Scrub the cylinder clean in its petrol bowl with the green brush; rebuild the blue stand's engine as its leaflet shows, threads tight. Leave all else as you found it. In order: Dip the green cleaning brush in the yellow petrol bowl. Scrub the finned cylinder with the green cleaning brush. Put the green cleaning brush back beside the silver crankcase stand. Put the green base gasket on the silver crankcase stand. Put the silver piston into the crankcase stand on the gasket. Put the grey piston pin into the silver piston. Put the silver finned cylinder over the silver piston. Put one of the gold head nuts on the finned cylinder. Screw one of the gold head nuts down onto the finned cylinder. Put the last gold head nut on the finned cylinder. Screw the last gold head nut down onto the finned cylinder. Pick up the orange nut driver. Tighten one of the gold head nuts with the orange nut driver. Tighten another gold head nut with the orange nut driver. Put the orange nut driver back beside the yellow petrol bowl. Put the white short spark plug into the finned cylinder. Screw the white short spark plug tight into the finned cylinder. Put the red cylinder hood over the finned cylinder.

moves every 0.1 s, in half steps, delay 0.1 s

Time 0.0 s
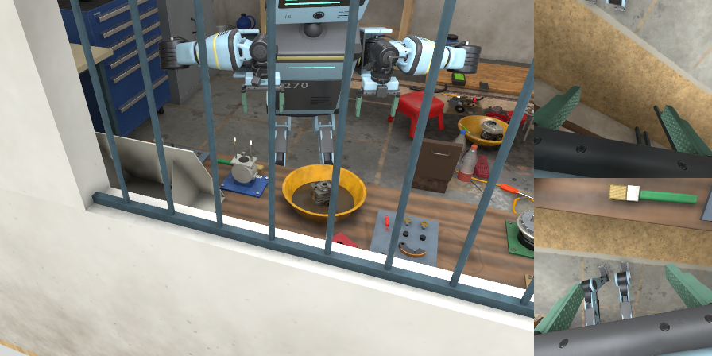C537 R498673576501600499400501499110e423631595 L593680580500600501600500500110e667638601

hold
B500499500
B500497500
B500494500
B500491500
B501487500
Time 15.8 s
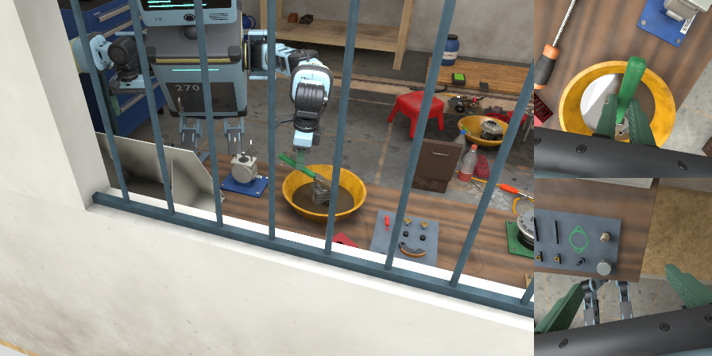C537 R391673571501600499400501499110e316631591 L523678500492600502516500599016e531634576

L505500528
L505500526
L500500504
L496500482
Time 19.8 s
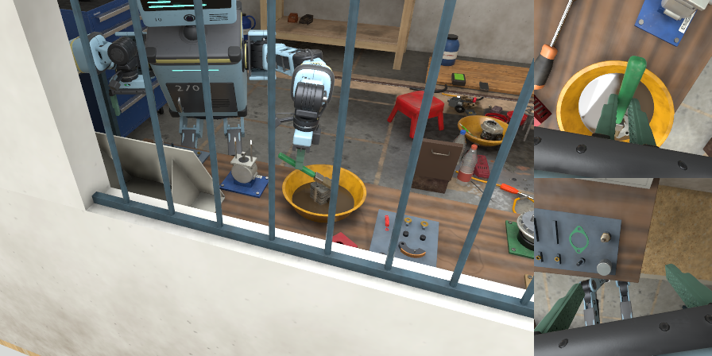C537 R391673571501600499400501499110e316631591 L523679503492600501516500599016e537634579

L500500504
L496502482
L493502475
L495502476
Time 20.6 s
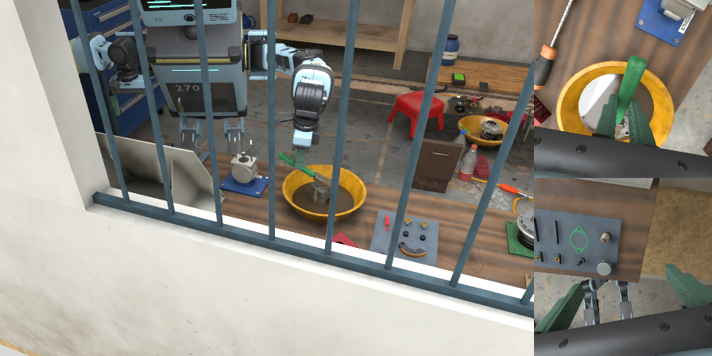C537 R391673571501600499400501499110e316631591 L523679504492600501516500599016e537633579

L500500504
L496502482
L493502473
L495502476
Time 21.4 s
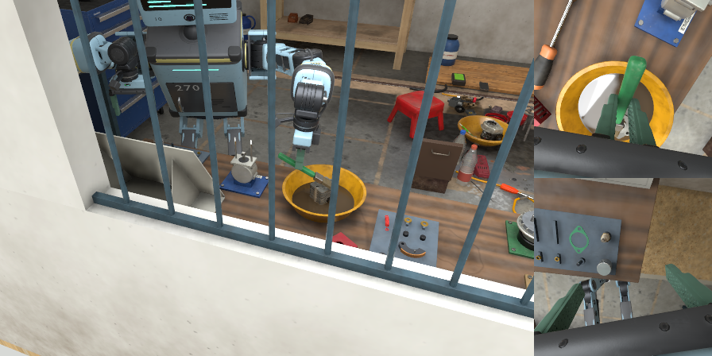C537 R391673571501600499400501499110e316631591 L523679504492600501516500599016e537634579

L500500504
L496502482
L493502473
L495502476
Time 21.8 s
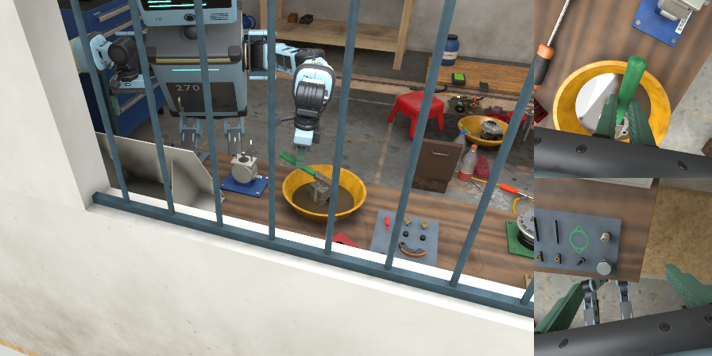C537 R391673572501600499400501499110e316631591 L523679503492600502516500599016e536634579

L500502496
L504500516
L505500526
L503500524
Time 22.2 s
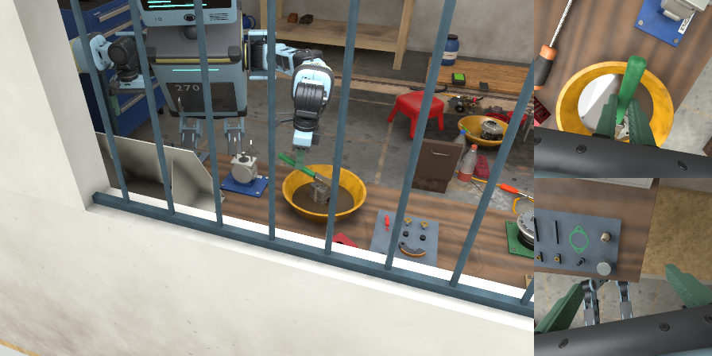C537 R391673572501600499400501499110e316631591 L523679503492600501516500599016e537634579

L499500506
L496500484
L495502472
L495502476
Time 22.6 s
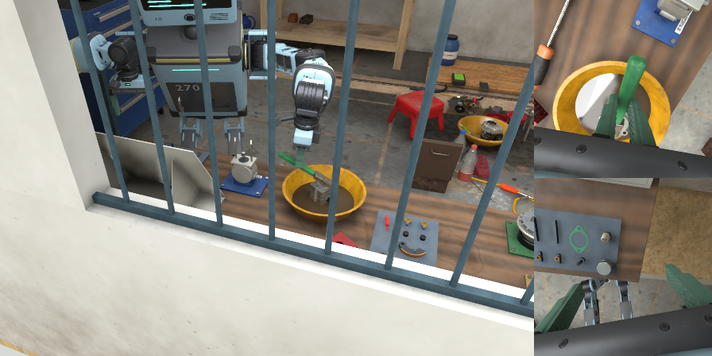C537 R391673572501600499400501499110e316631591 L523679502491600502516500599016e536635579

L498502496
L502500516e530492519
L505500526e543488527
L505500526
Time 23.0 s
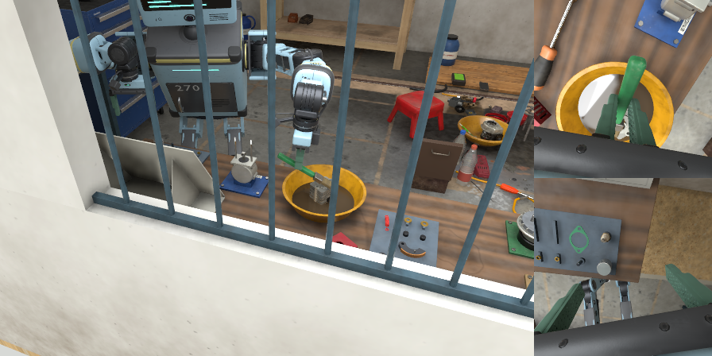C537 R391673571501600499400501499110e316631591 L523679503492600501516500599016e534634578

L500502504
L496502482
L493502473
L493502477
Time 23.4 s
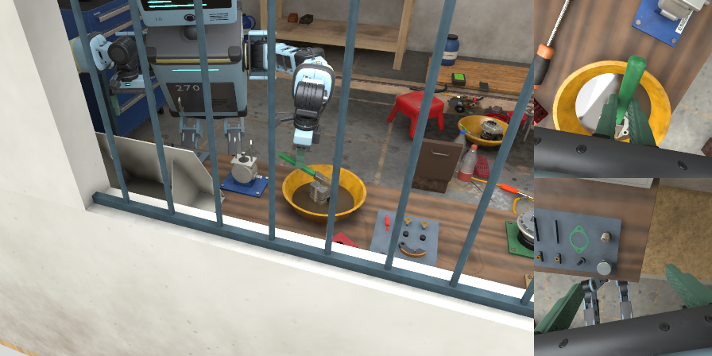C537 R391673571501600499400501499110e316631591 L523679502492600502516500599016e536634579

L500502496
L504500516
L507500527
L505500526
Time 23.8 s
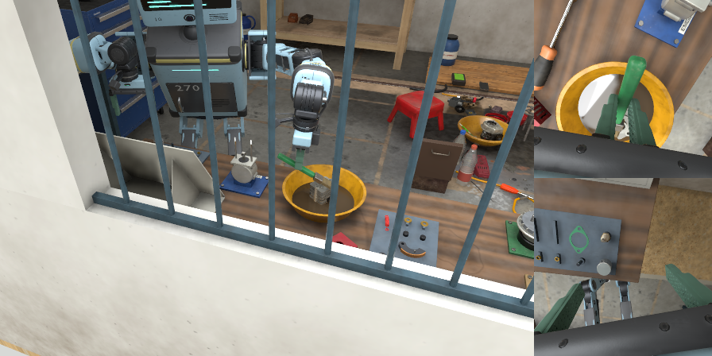C537 R391673571501600499400501499110e316631591 L523679503492600501516500599016e534634578

L499500506
L494500485
L493502473
L495502476
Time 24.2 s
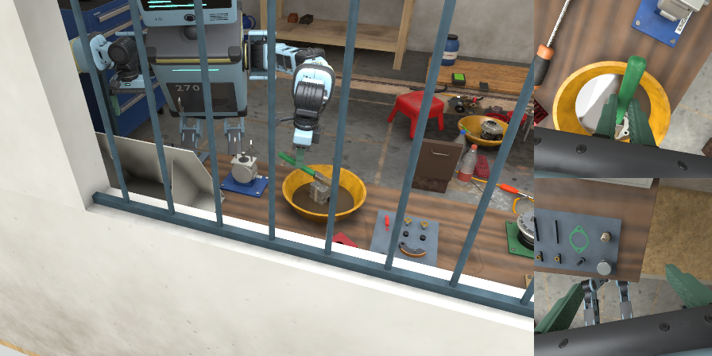C537 R391673572501600499400501499110e316631591 L523679503492600502516500599016e536634579

L500502496
L502500516
L505500526
L503500524
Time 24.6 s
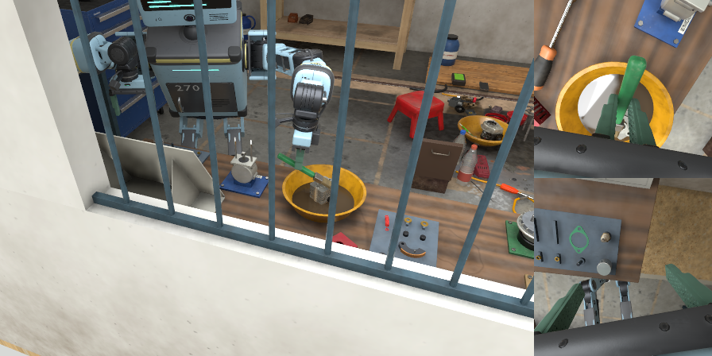C537 R391673571501600499400501499110e316631591 L523679503492600501516500599016e534634578

L501500506
L496498486
L497482488
L500466502500500502500
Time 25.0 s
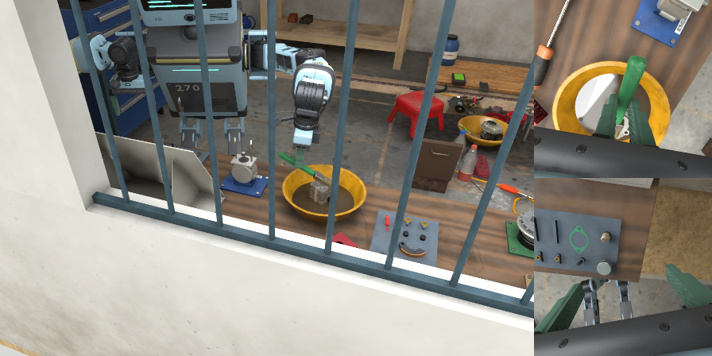C537 R391673571501600499400501499110e316631591 L523678503491600502516500599016e536634579

L509462527501500508500
L516472548502500516500e561484537
L519480560502500520500
L517484562505500522500
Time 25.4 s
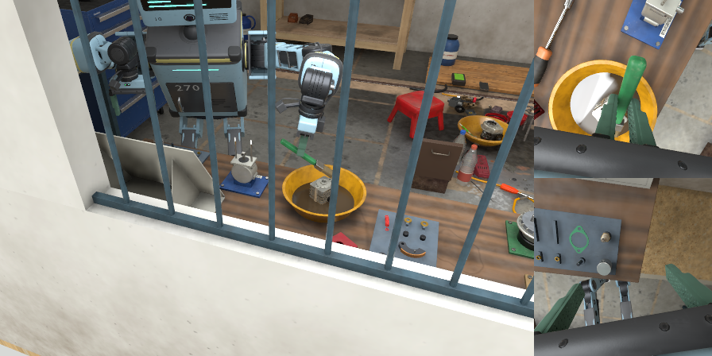C537 R391673571501600499400501499110e316631591 L525671510483599502516500599016e542631583

L517486556504500520500
L513488545504500516500
L507494525
L501498508500502502500
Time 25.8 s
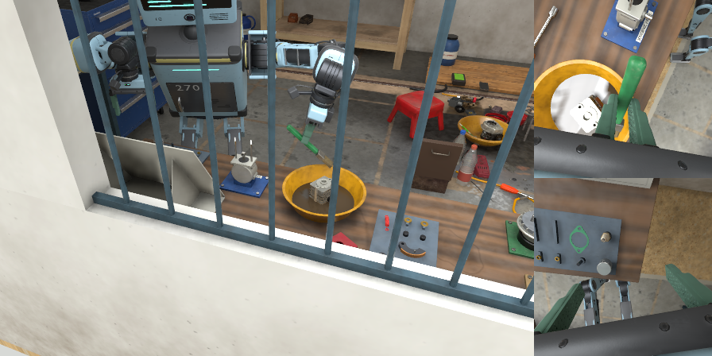C537 R391673572501600499400501499110e316631591 L528669521471596505516500599016e555633593

hold
hold
L509502507502518504500
L518504514503538510500
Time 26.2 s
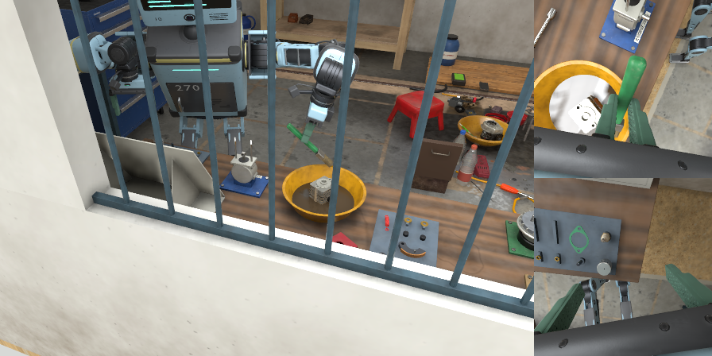C537 R391673571501600499400501499110e316631591 L528669522471595505518500598016e555633594

L520510516503544512500
L518518516505542507500
L511534511504526504500
L502546504
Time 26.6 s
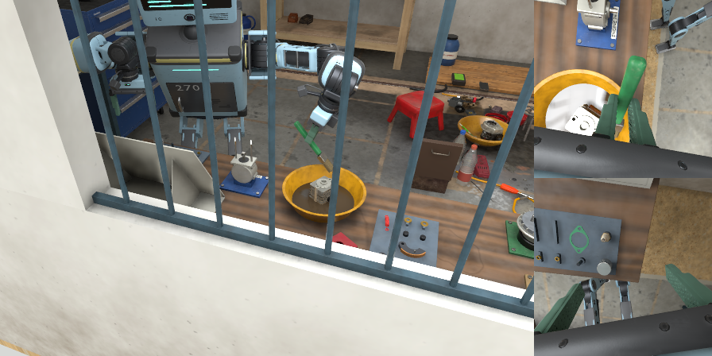C537 R391673571501600499400501499110e316631591 L532673525467593519548499588016e554637591

L502554500e511520509
L502554500e509514507
L500548500
L498538500
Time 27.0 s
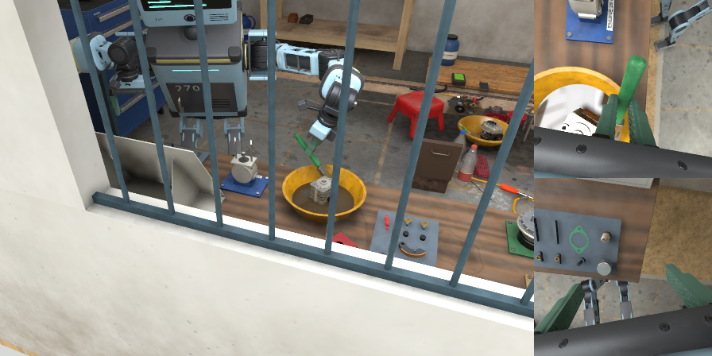C537 R391674572501600499400501499110e316631591 L532684525468593519548499588016e555640592

L500528498
L502524500
L500514500
L500502502
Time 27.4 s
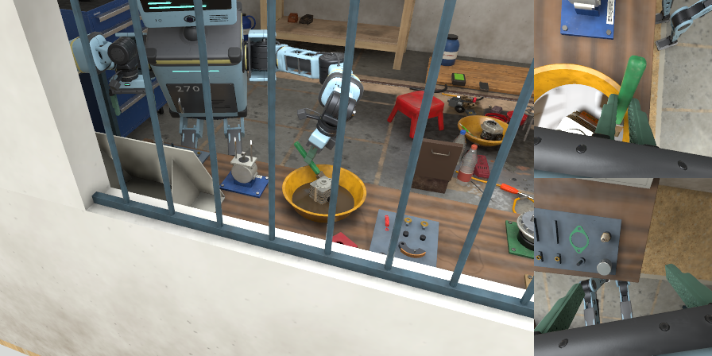C537 R391673572501600499400501499110e316631591 L532689525468593518548500588016e556643592

L500478502500500500500
L498452502498500498500
L496432502497500494500
L494426501497500494500
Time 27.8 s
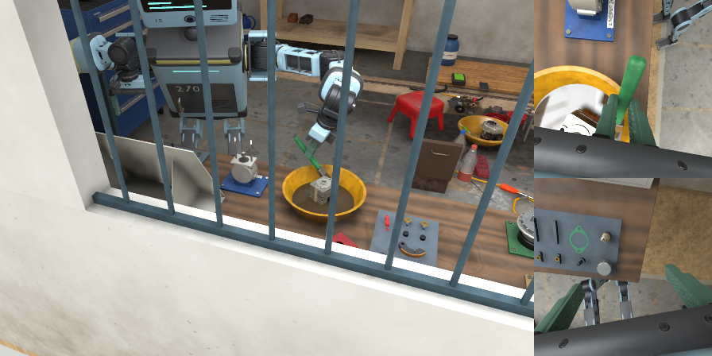C537 R391673571501600499400501499110e316631590 L532680525469594517548500587016e556639593

L490436487495500493500
L486450469492500487500
L480478454492500483500e454472467
L477504444490500483500e449480462
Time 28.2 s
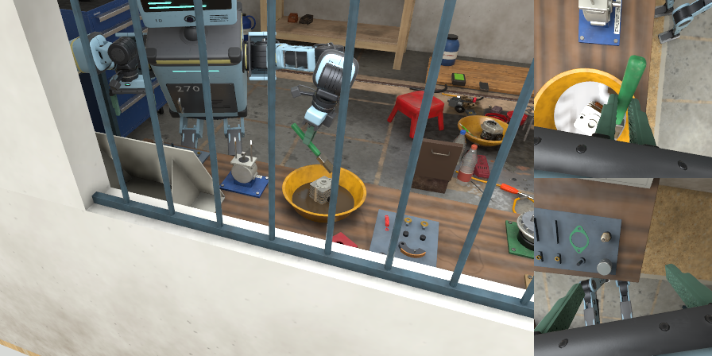C537 R391673572501600499400501499110e316631591 L530670521476596513548500588016e552634590

L482520454492500487500e460498470
L489526471495500491500e478508480
L494526487
L495526491
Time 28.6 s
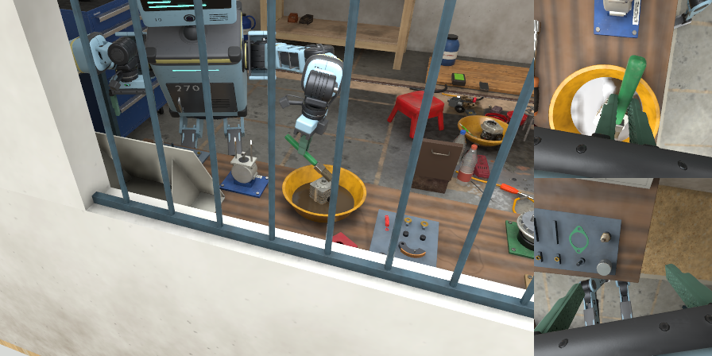C537 R391673571501600499400501499110e316631591 L526674513485598509548499588016e543633584

L492518487
L490510483
L498506496
L508504515
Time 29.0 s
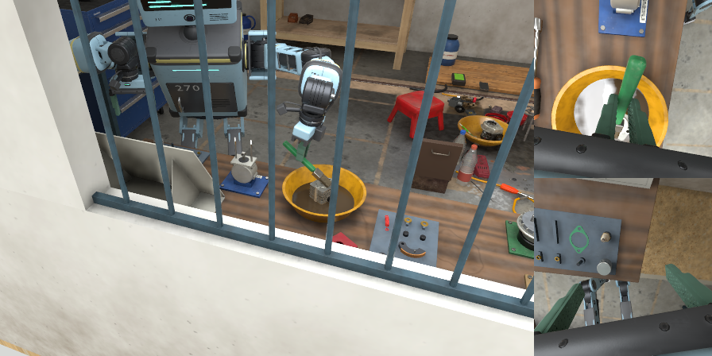C537 R391673571501600499400501499110e316631591 L525677510486599508548499587016e541635582

L515504524500500502500
L515504522
L503504506
L488502487
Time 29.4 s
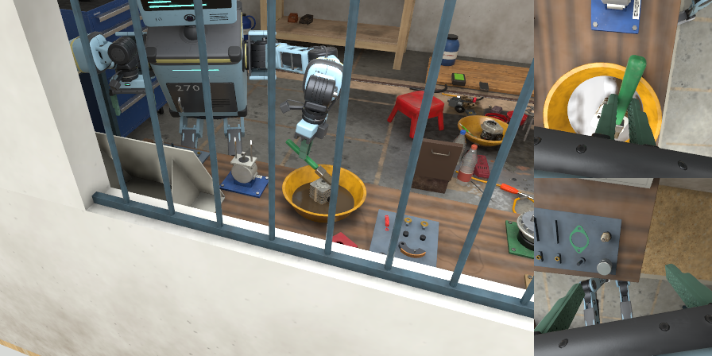C537 R391673572501600499400501499110e316631591 L527678514486599508548500588016e546635585

L483502478
L486502480
L496502496
L508502515
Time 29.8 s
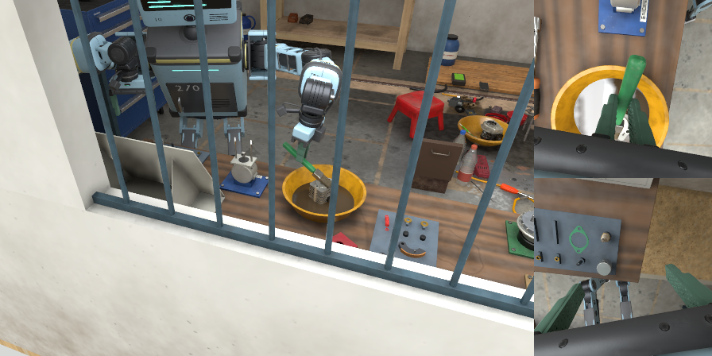C537 R391673571501600499400501499110e316631591 L525678510486599508549499587016e541635582

L515500524
L513500523
L501502506
L488502487
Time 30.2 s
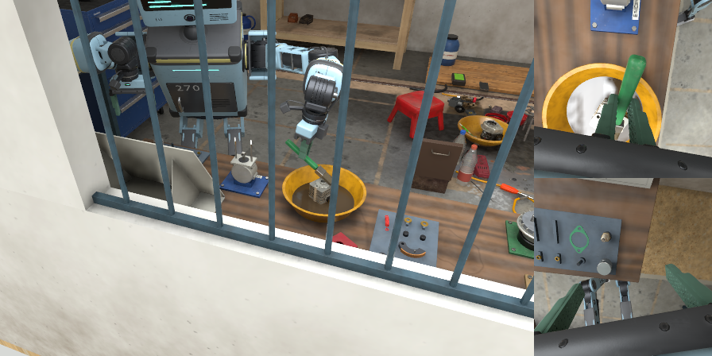C537 R391673572501600499400501499110e316631591 L527678514485599508548500588016e546636585

L483502476
L485502478
L498502496e496496500
L508502515e522496518
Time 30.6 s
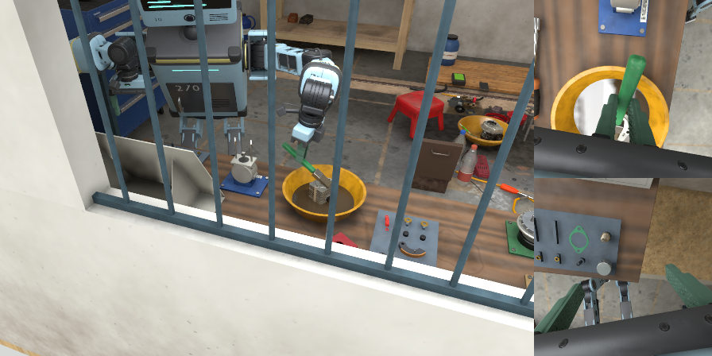C537 R391673571501600499400501499110e316631591 L525678510486599508549499587016e542635582

L513500525e530500519
L513500523e526500519
L502500504
L490500485
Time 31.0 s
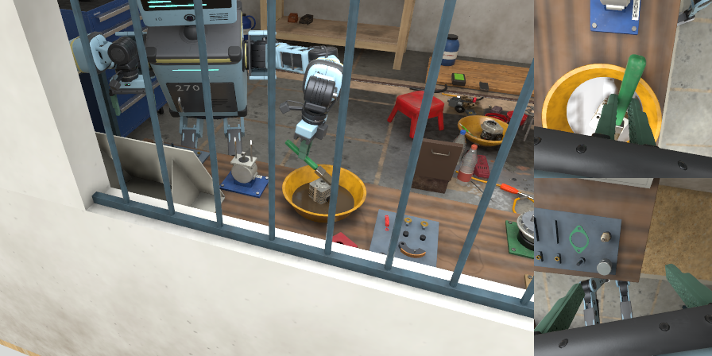C537 R391673572501600499400501499110e316631591 L527678514485599508549500587016e547635585

L485502478
L486502480
L498500496
L508500515
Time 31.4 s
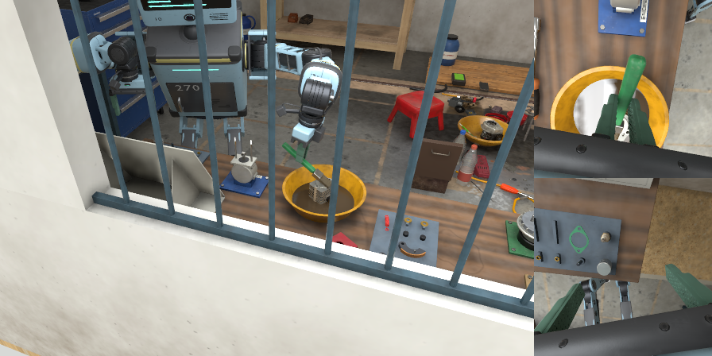C537 R391673571501600499400501499110e316631591 L524678510486599509548499588016e541635582

L513500525
L513500523
L500500504
L490502485
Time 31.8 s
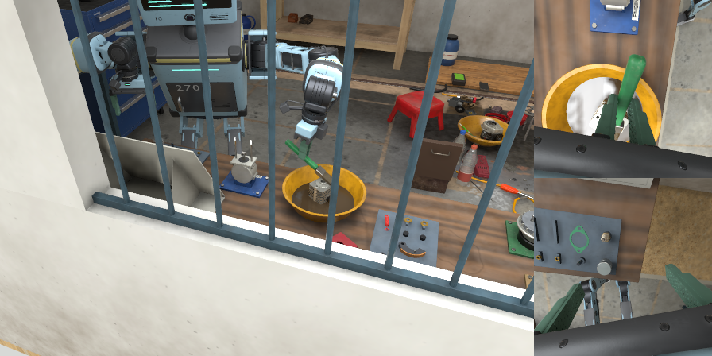C537 R391673572501600499400501499110e316631591 L527678514485599508548500588016e546635585

L485502478
L485502478
L490500487
hold
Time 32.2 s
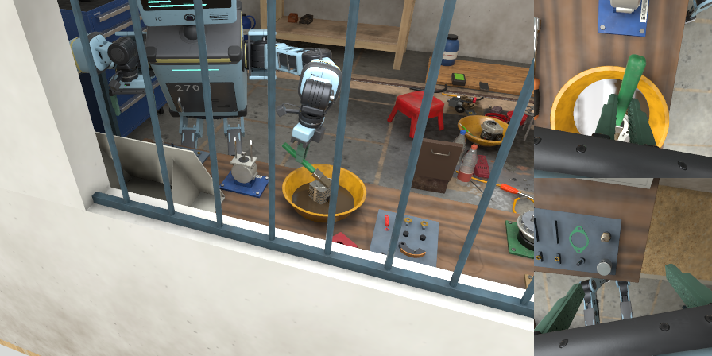C537 R391673571501600499400501499110e316631591 L524678510486599509548499588016e541635582

hold
L505502509
L510502519
L513500525
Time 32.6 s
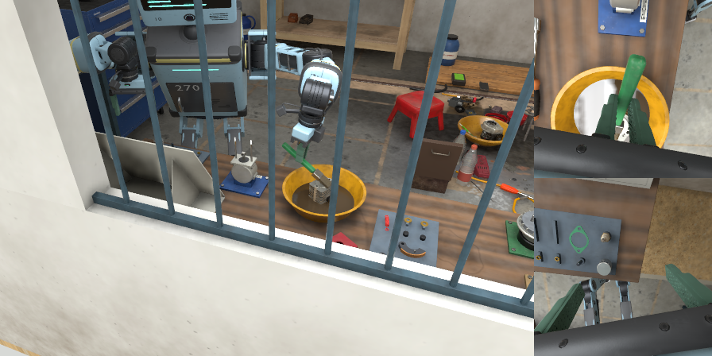C537 R391673571501600499400501499110e316631591 L525678511486599508549500587016e542635582

L513500523
L503500506
L490500487
L483502476
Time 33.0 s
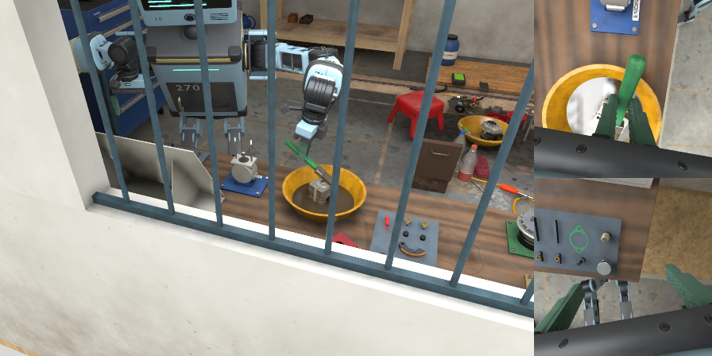C537 R391673572501600499400501499110e316631591 L526678513485599508548500588016e547636585

L485502478
L498502496
L508502515e520494514
L515500524
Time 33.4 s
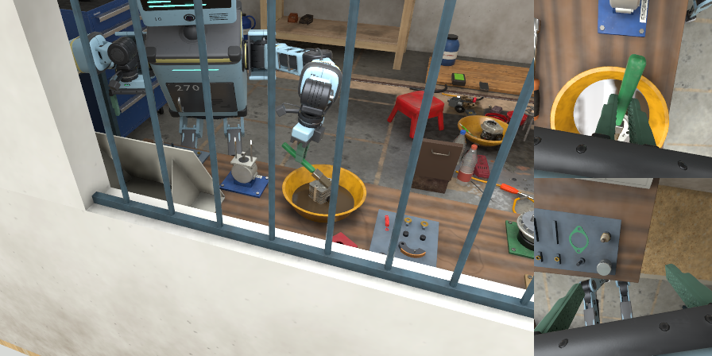C537 R391673571501600499400501499110e316631591 L525678511486599508549500587016e542636582

L513500523
L500500504
L488500485
L485502478
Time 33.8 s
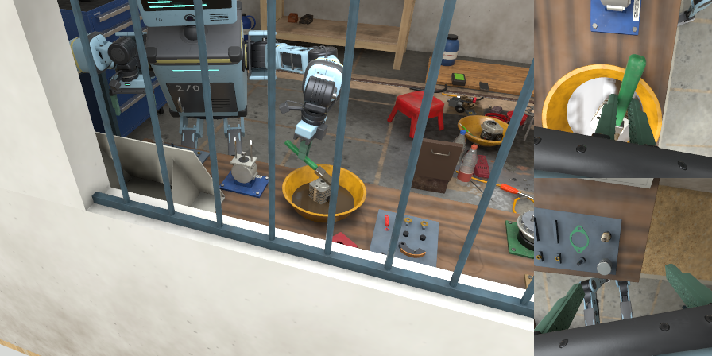C537 R391673572501600499400501499110e316631591 L526678513485599508548500588016e546635585

L487502479
L498502496
L508500515
L513500525
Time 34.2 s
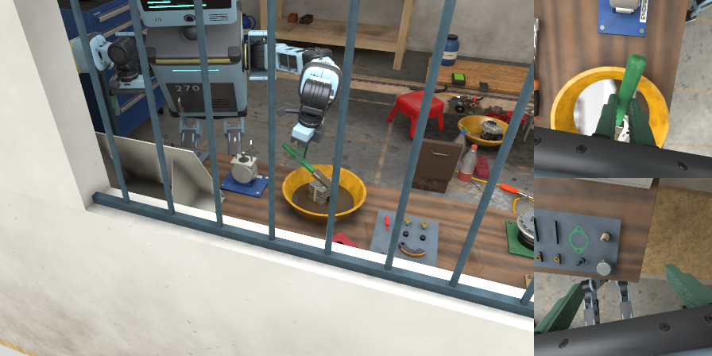C537 R391673571501600499400501499110e316631591 L525679511486599508549500587016e542635582

L513500523
L500502504
L490502487502500502500
L485502478
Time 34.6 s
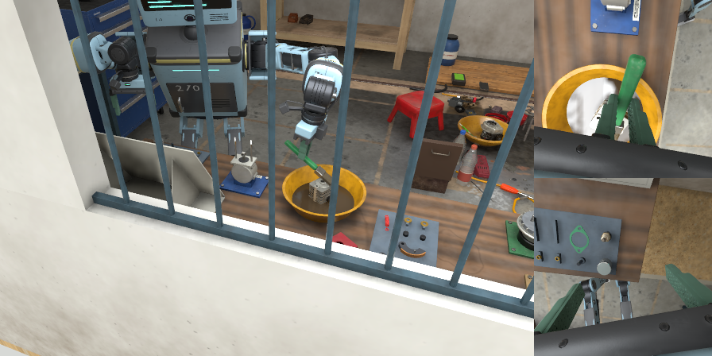C537 R391673572501600499400501499110e316631591 L526678513485599509548500588016e545635584

L486502480
L496502496
L506500513
L513500523
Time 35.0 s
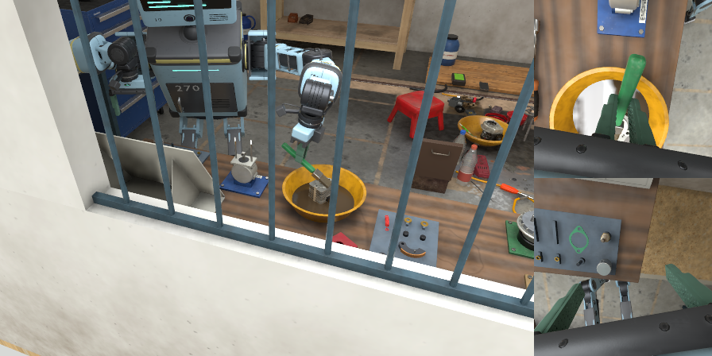C537 R391673571501600499400501499110e316631591 L525679512485599509549500587016e543636583

L513500523
L503500506
L490500487
L485502476
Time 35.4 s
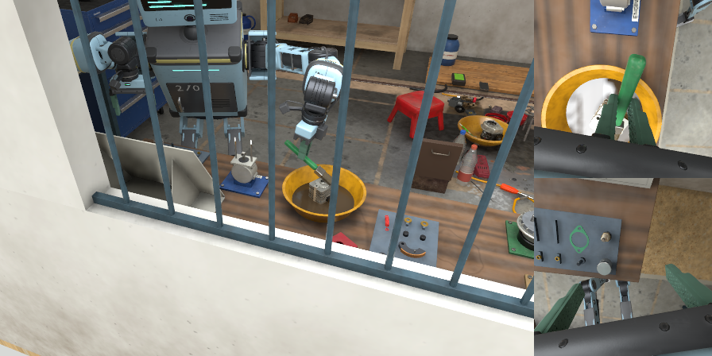C537 R391673572501600499400501499110e316631591 L526678513485598509548500587016e545636584

L485502478
L496500496
L508500515e522494520
L515500524
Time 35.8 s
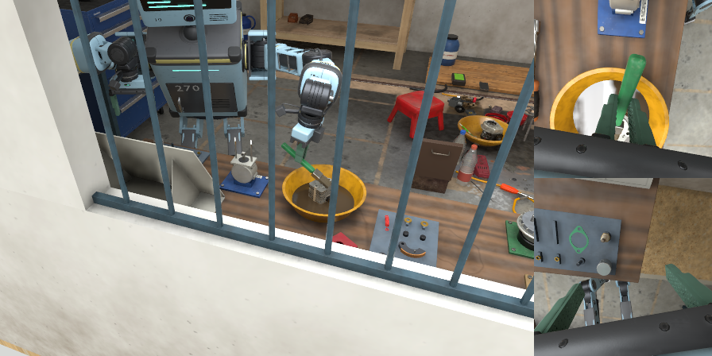C537 R391673571501600499400501499110e316631591 L524679511485599509549500587016e542636582

L513500523
L502502504
L490502485
L485502478
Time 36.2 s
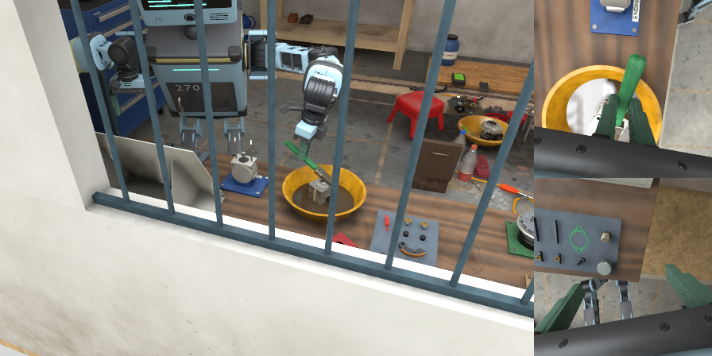C537 R391673572501600499400501499110e316631591 L526679513485598509548500588016e545635584

L486500480
L496500496
L508500515
L515500524
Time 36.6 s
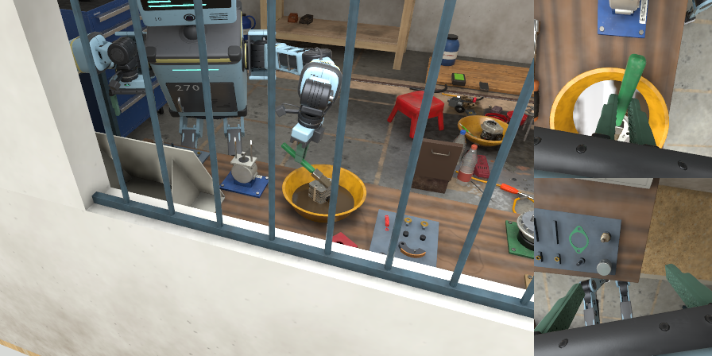C537 R391673571501600499400501499110e316631591 L524679511486599509549499587016e542635582

L513500523
L500500504
L490502485
L485502478
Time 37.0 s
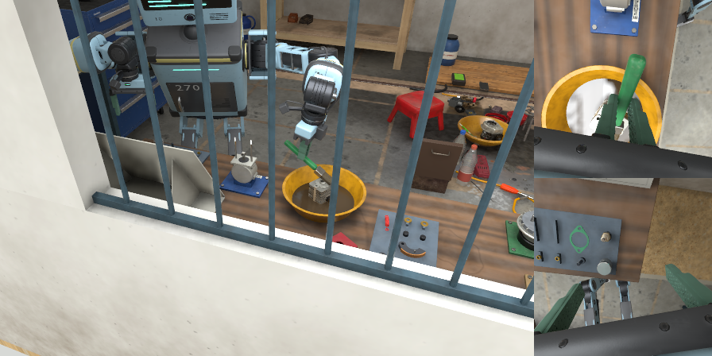C537 R391673572501600499400501499110e316631591 L526679513485598509548499588016e545636584

L486500480
L496500496
L508502515
L515502524
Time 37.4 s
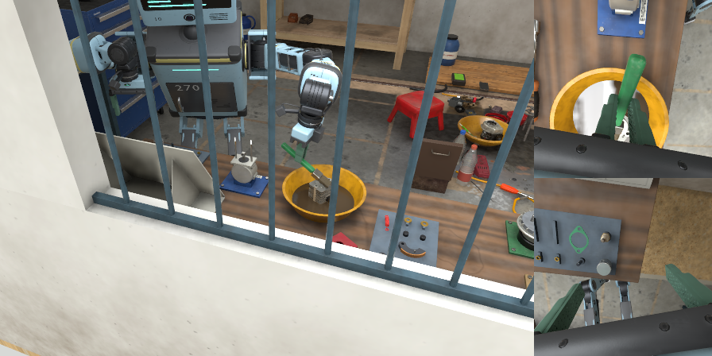C537 R391673571501600499400501499110e316631591 L525679512485599509549500587016e544636583

L513500523
L500500504
L490498487
L491482489502498502500e481484494
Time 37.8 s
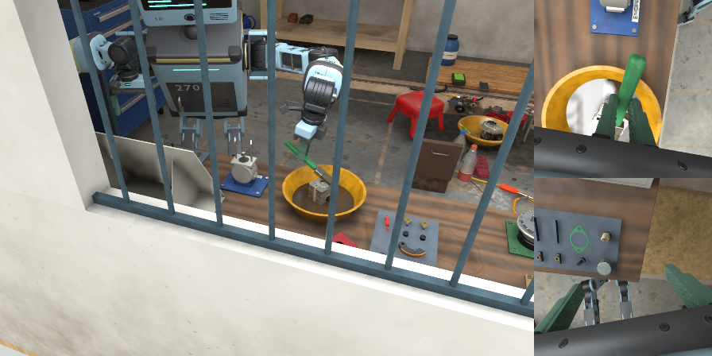C537 R391673572501600499400501499110e316631591 L525678513485598509548499587016e545636584

L498464502500492504500e496478502
L509460521501476508500
L515470539506460513500
L515472539506458515500
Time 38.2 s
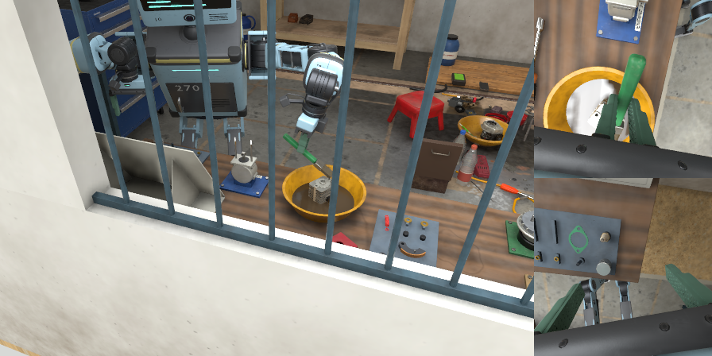C537 R391673571501600499400501499110e316631591 L526672516480598508537500593016e546633586

L512482533504464514500
L504490518503480508500
hold
hold
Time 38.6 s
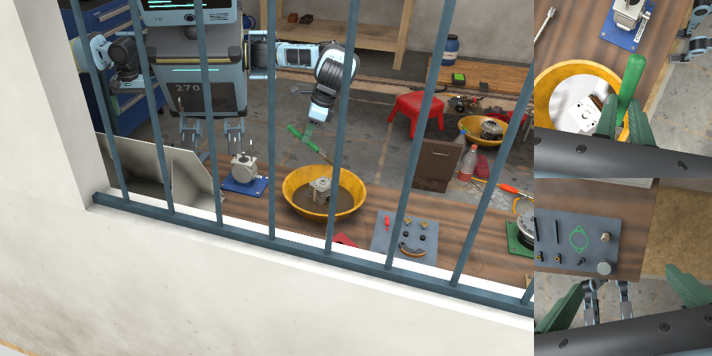C537 R391673572501600499400501499110e316631591 L528669521470595505516500599016e555633594

hold
L476506515497502492500
L447514530496504484500
L424520541495504478500e507488511
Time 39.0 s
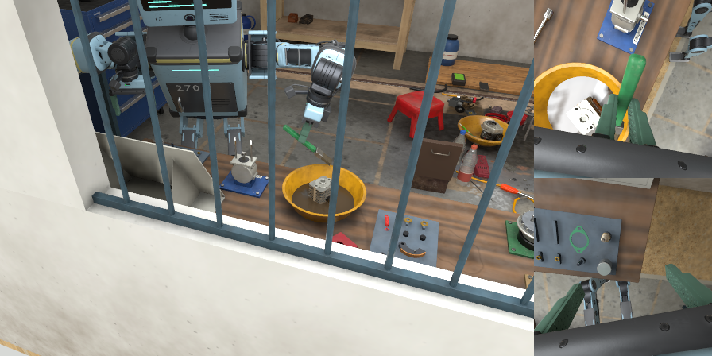C537 R391673571501600499400501499110e316631591 L522670525476597504518500598016e557633595

L409526549495504474500e498484504
L403534552495506472500e487482493
L405542551493506473500
L407550549493506473500
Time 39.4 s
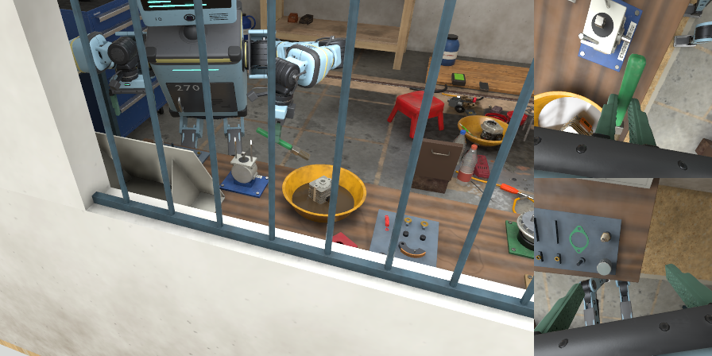C537 R391673571501600499400501499110e316631591 L505676534494600501521500598016e556630595

L409558549493506471500
L413564547493506473500
L419570544493506473500e428496450
L424572539493506475500e416496450
